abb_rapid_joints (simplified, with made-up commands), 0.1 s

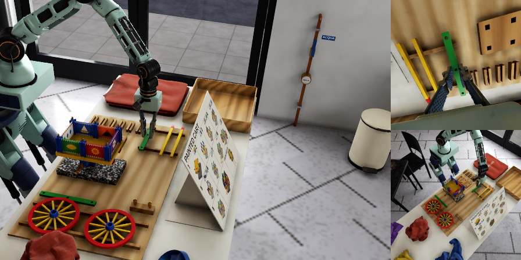R joints -22 50 -32 94 34 47 64, 565 -8 46, 0 0 -100, -100 -1 0, 17. Torso joints 363. Base. Camera 955 -1403 1070, -12 81 -57, 98 19 7
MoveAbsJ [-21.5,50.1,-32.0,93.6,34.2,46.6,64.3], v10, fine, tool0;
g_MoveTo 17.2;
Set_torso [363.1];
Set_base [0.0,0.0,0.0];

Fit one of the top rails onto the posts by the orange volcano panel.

MoveAbsJ [-20.7,46.2,-32.0,95.5,31.2,47.7,58.5], v200, fine, tool0;
g_MoveTo 0.0;
Set_base [0.0,-0.1,0.0];
